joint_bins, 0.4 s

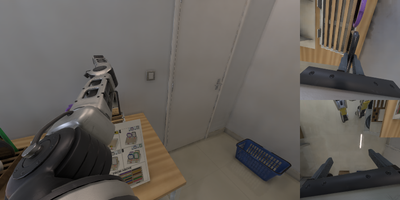R joints 127 37 -90 113 -54 98 -102, 323 -110 404, 0 0 -100, 0 100 0, 110. L joints 116 60 75 23 78 96 81, 213 781 314, 1 5 -100, 23 97 6, 15. Torso joints 476. Base. Head 55 25. Camera 93 76 563, 52 74 -42, 82 -57 0

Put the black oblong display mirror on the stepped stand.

128 128 128 128 128 128 128 255 110 129 143 133 131 122 126 0 128 128 128 128 128 128
